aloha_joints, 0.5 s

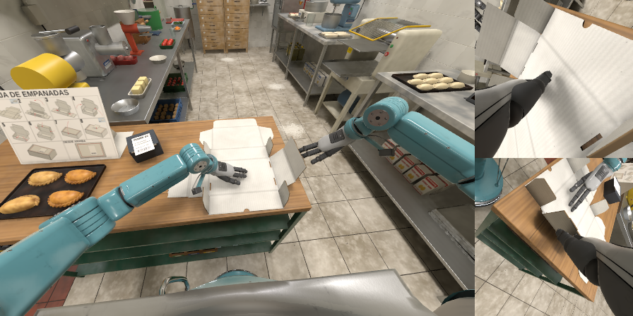R joints 45 63 -39 103 73 -74 -59, 481 -373 125, 29 -40 -87, 21 91 -35, 30, tips 55 104 74, 27 144 96, 4 155 100. L joints 49 19 -64 90 43 -63 -29, 487 28 8, 31 21 -93, -16 97 17, 29, tips 55 -104 74, 26 -143 98, 5 -153 102. Torso joints 385. Base. Camera 120 -7 558, 65 -6 -76, -9 -100 0
[0.855, 0.339, -1.125, 1.567, 0.750, -1.097, -0.512, 0.30, 0.055, -0.104, 0.074, 0.026, -0.143, 0.098, 0.005, -0.153, 0.102, 0.777, 1.094, -0.674, 1.792, 1.267, -1.295, -1.029, 0.31, 0.055, 0.104, 0.074, 0.027, 0.144, 0.096, 0.004, 0.155, 0.100, 0.385, 0.000, 0.000, 0.000]

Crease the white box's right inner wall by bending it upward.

[0.864, 0.324, -1.143, 1.546, 0.734, -1.126, -0.507, 0.29, 0.055, -0.104, 0.074, 0.031, -0.142, 0.097, 0.006, -0.153, 0.103, 0.851, 1.099, -0.691, 1.846, 1.196, -1.413, -0.955, 0.33, 0.055, 0.104, 0.074, 0.027, 0.143, 0.096, 0.005, 0.158, 0.097, 0.385, 0.000, 0.000, 0.000]
